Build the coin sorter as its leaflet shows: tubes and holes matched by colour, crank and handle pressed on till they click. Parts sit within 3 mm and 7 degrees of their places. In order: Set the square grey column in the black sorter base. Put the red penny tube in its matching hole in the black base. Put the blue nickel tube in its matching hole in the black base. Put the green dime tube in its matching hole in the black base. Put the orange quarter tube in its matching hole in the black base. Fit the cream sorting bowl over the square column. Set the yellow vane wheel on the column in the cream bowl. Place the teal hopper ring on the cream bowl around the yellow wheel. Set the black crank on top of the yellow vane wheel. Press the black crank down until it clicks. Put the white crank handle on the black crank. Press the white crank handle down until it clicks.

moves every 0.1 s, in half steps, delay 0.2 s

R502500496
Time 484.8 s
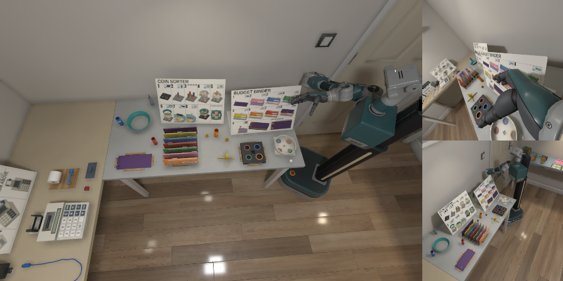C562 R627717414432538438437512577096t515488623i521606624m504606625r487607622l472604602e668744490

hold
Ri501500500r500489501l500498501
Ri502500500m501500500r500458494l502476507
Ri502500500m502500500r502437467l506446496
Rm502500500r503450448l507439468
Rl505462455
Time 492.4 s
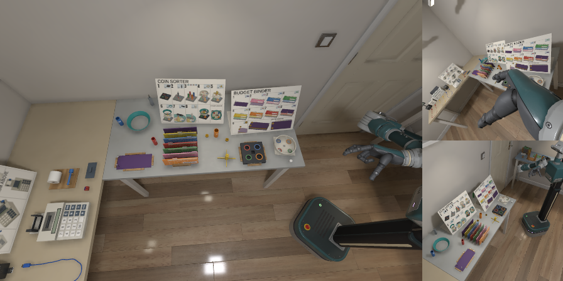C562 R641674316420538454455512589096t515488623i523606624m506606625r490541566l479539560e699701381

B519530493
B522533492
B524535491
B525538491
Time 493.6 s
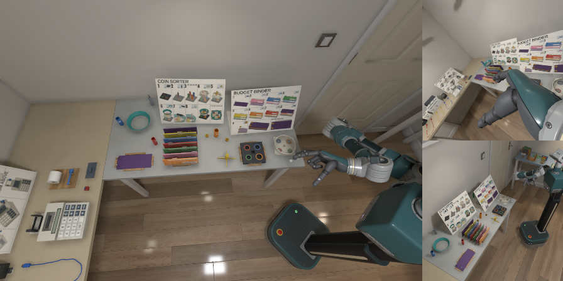C562 R587674310416538461463512592096t515488623i523606624m506606625r490541566l479539560e652701371

B539557486
B540558486
B540560485
B541561485
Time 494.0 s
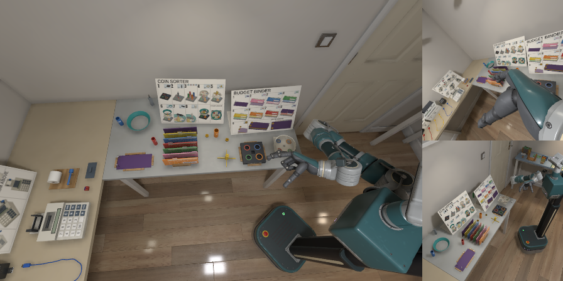C562 R560674310414538465467512594096t515488623i523606624m506606625r490541566l479539560e628701367

B542562485
B543562485
B543563484
B543564484
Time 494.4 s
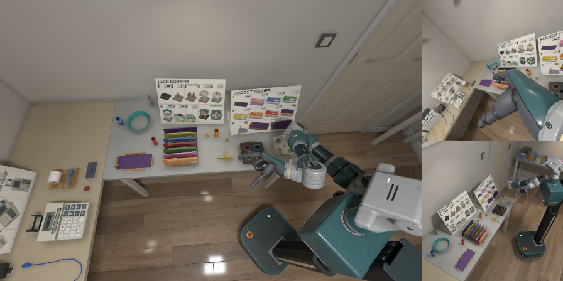C562 R531674309413538469471512595096t515488623i523606624m506606625r490541566l479539560e602701364

B543564484
B543563485
B543563485
B543563485
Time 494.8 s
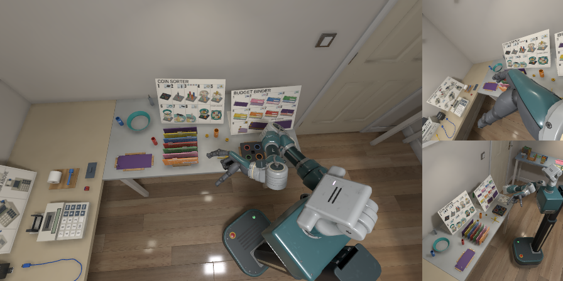C562 R501674311412538473476512596096t515488623i523606624m506606625r490541566l479539560e574701362

B543563484
B542562484
B542561485
B541560485
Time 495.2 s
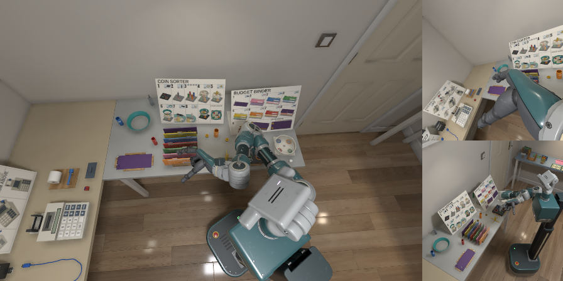C562 R471674314410538477480512597096t515488623i523606624m506606625r490541566l479539560e546701362

B540559486
B539558486
B538556486
B537554486
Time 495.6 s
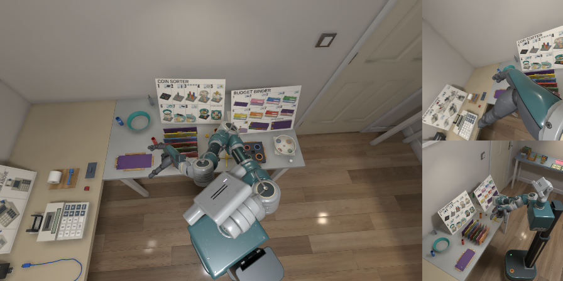C562 R442674319410538481485512598096t515488623i523606624m506606625r490541566l479539560e519701363

B535553487
B534551488
B533549488
B532546489
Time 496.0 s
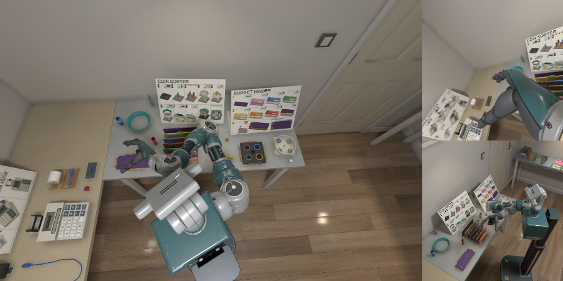C562 R417674323409538485489512599096t515488623i523606624m506606625r490541566l479539560e495701365

B530544489
B528541490
B526539490
B524536491
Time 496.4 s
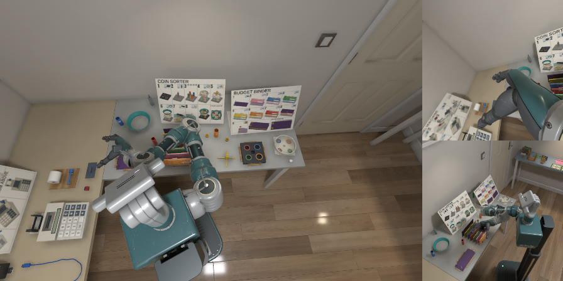C562 R395674328408538488492512599096t515488623i523606624m506606625r490541566l479539560e475701367

B522534492
B520531493
B518527493
B516524494
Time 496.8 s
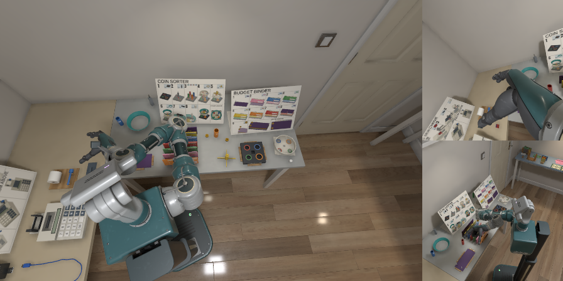C562 R379674332408538490494512599096t515488623i523606624m506606625r490541566l479539560e459701369

B514521495
B512518495
B510515496
B508512497
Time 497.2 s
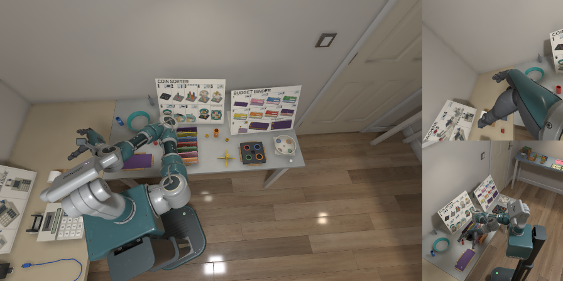C562 R368674336408538492496512599096t515488623i523606624m506606625r490541566l479539560e448701371

B506508498
B503505499
hold
hold
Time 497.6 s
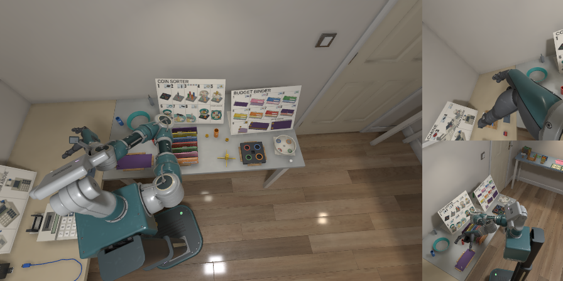C562 R363674337408538493497512599096t515488623i523606624m506606625r490541566l479539560e443701372

hold
hold
hold
hold
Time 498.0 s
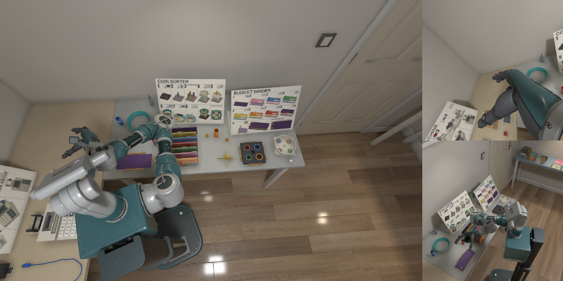C562 R364674337408538493497512599096t515488623i523606624m506606625r490541566l479539560e442701372

hold
hold
B500500507
B499500523
B498499541
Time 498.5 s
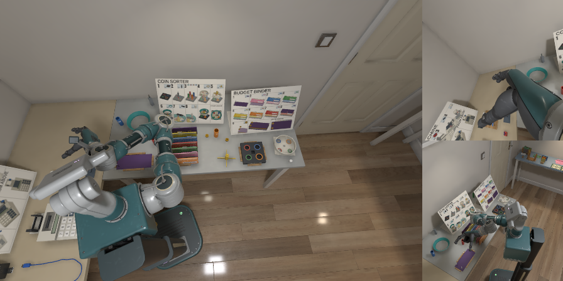C562 R363674337408538493497512599096t515488623i523606624m506606625r490541566l479539560e442701372

B497499550
B498499546
B499500531
hold
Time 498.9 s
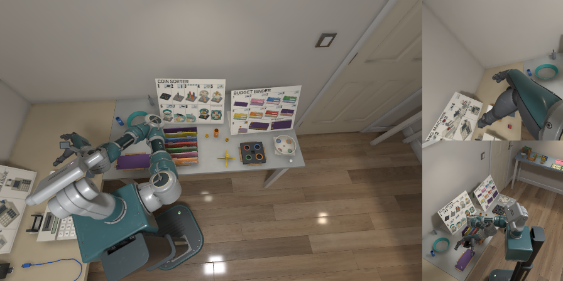C562 R355674328409538482485512598096t515488623i523606624m506606625r490541566l479539560e432701372

hold
hold
hold
hold
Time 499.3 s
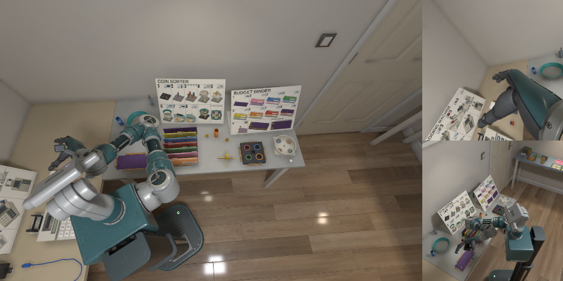C562 R353674325410538478482512598096t515488623i523606624m506606625r490541566l479539560e426701372

R497504510501504498500t500501500i500497501m500499500
R501512525501508498500t500506501i500490501m500493500
R506524546503516495500t500512501i500486501m500488500
R506532562504526493500t500514501i501488500m500488500
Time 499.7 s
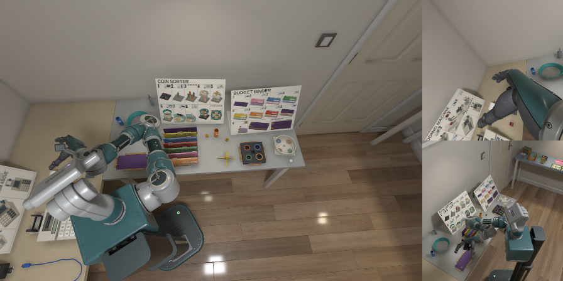C562 R353675327410539480484512598096t515488623i523604625m506606625r490541566l479539560e426701372

R505538573503532490500t500511500i501489500m500488500
R506540580502534488500t500510500i500489500m500488500e537502510
R509538583502534488500t500511500i500489500m500488500e541500512
R514536586502534488500t500513500i500489500m500488500e538502509
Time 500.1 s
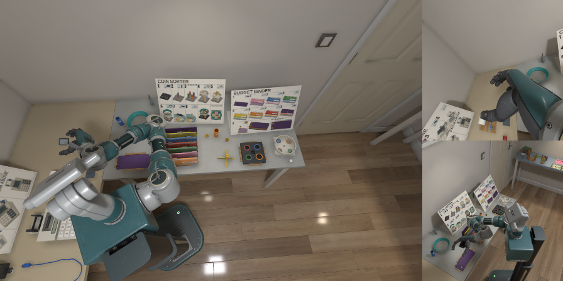C562 R354682342410544498503511599069t515504624i524587626m506590625r490541566l479539560e433704373

R516538587500532487500t500511500i500495500m500489500e536504505
R515534589500532487500t500503500i500495500m500495500e535500507
R518534588500532487500t500502500m500497500e536490509
R520534587499532488500t500499500i500499500e533482510
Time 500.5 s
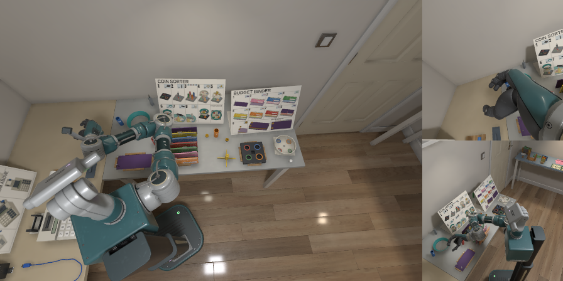C562 R357691362417553519528509596043t515518624i524576626m506575625r490541566l479539560e441704375

R525532587497532487500t500508499i499496499m500495499r500500498l500500499e531484509
R527534586497532489500t500502500i500500499m500499500r500500499l501500500e529488506
R528536584497534489500t500505499i500498499m500498499e524486506
R531538584497534489500t500499500i500502500m500502500r500500501l500500501e522490505
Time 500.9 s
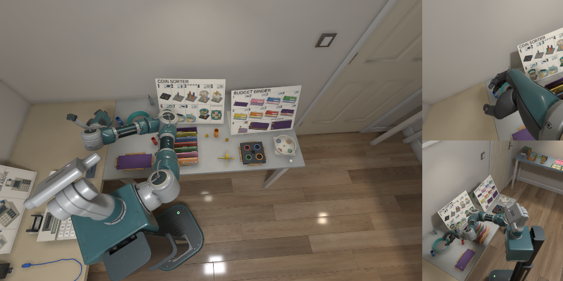C562 R362698383429560537550506586036t515521624i523572625m506572625r490541565l478539559e448701377

R533542580496534491500e521494504
R534546578496534491500e512496502
R537548576496534491500e509502500
R538550574493534492500e505508498
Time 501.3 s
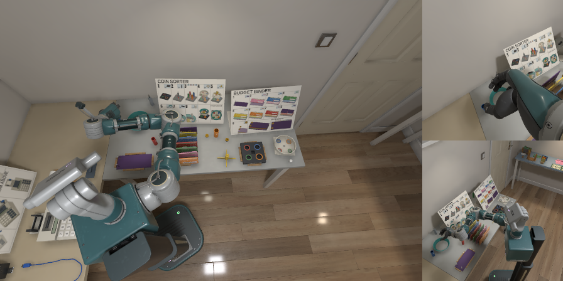C562 R370708402445566551571504571037t515521624i523573625m506573625r490540566l479539560e453699378

R538556569493534492500
R538560567495532493500
R538562565496532495500
R538564565496532495500
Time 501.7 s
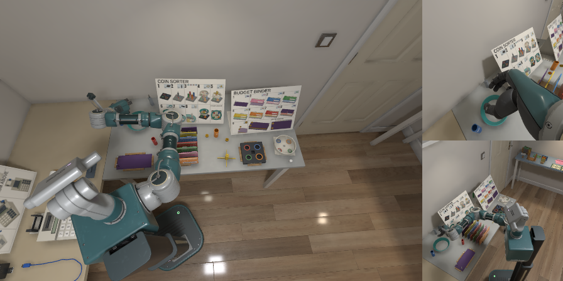C562 R378720419463572559586502551037t515521624i523573625m506573625r490541566l478539560e454701378

R538566562494530495500
R536568561493526496500e482512495
R534570560495524497500e479512493
R532570559496522498500e471514492
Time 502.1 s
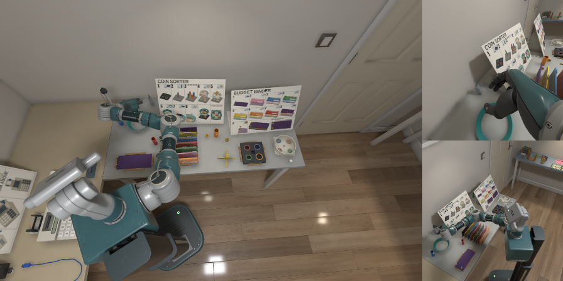C562 R387734433480576562595501530037t515521624i523573625m506573625r490540566l478539560e452705376

R529572558496520498500e463514490
R525568556496516498500
R516554547498510499500
R508536533
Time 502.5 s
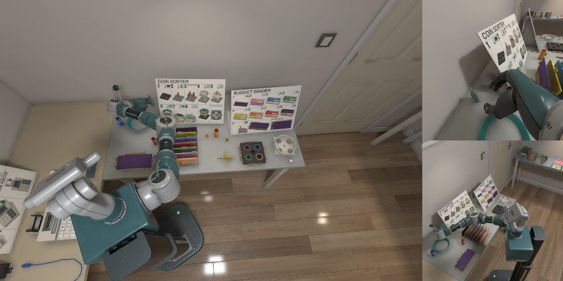C562 R394750447491578562599500514037t515521624i523573625m506573625r490540566l478539560e446708375

R502516517500502500500
hold
hold
hold
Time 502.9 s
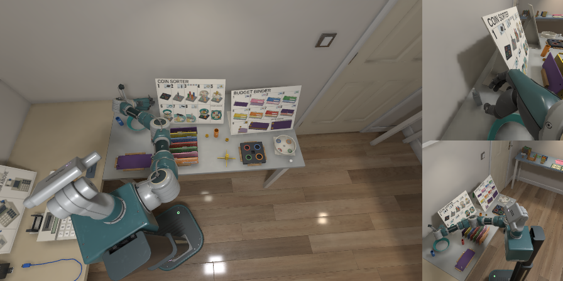C562 R396757454494579562600500510037t515521624i523573625m506573625r490540566l478539560e439709373

hold
hold
R498496495
hold
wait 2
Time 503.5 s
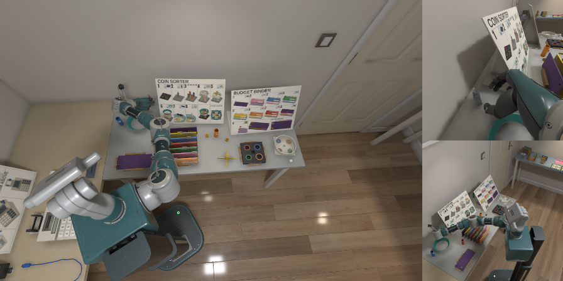C562 R395757454494579562599500510037t515521624i523573625m506573625r490540566l478539560e439709373

R503506508i500501500
R506514519500498500500t501509499i500497500m500496499r500500499l501500499
R508520529500494500500t500501500i500499500m500499500r500499500
R508522533498490499500t500505500i500498500m500498500
R506522532496484498500t501515496i500493499m500493498r500500498l500501498
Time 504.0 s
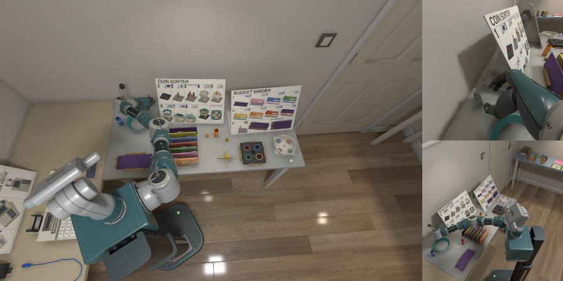C562 R396759456493579561599500510035t515522624i523573625m506573625r490540566l479539560e437709373

R502520526496478498500t500501500i500500501m500499500r500501500l500500501
R503516520496476500500t499494501i500501501m500501501l500500501
R503512515496474500500r500500501
R500508509496474498500
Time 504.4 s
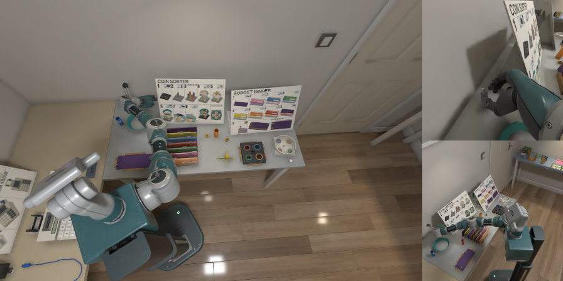C562 R397764464487580559598499522019t516533622i523568625m506567623r490540565l479539558e435709372

R499506506495474497500
R497504505495474497500
R498502504496474498500
R502502501496476498500
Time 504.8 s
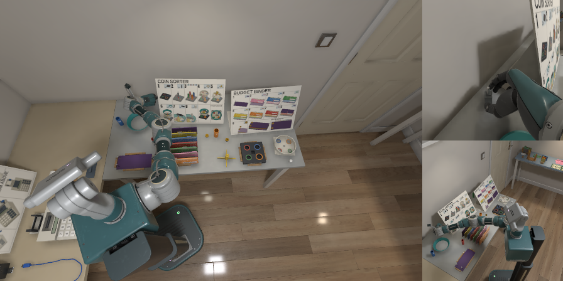C562 R397767467478583552592500540032t515523624i523571626m506570625r490540566l479539560e441710373

R500502500496478498500e524494506
R498500499498486499500
hold
hold
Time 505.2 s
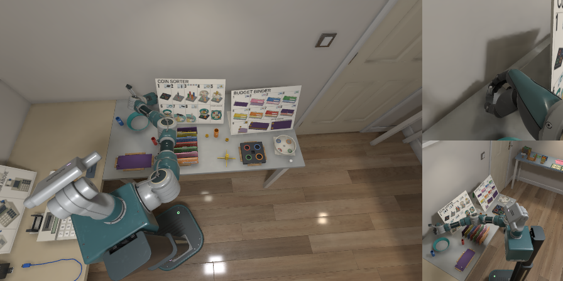C562 R396768467470585545583500556032t515523624i523571626m506570625r490540566l479539560e448710374

hold
hold
Re492512494
Re489526487
R500500496498500499500e488530485
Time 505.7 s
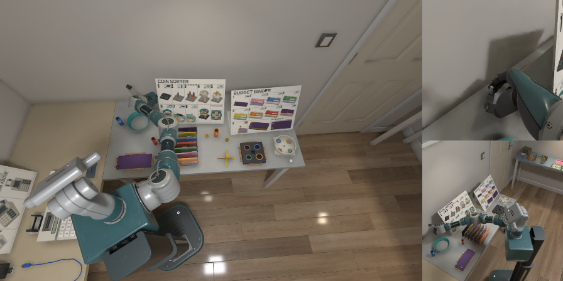C562 R396768468470585544582500557032t515523624i523571626m506570625r490540566l479539560e448710375

Re485528485
R500500496e484528483
Re484526483
R500500496e481524484
